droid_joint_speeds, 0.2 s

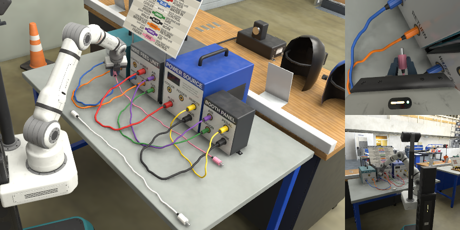R joints -46 38 87 24 39 -57, 482 520 78, 3 40 -92, 100 -7 0, 21. Torso joints 459. Base. Camera 35 -1289 1162, 33 74 -59, 93 -36 7

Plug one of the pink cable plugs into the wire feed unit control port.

[-0.20, -0.16, 0.10, 0.09, -0.08, 0.00, 1.00, 0.000, 0.000, 0.000, 0.00]
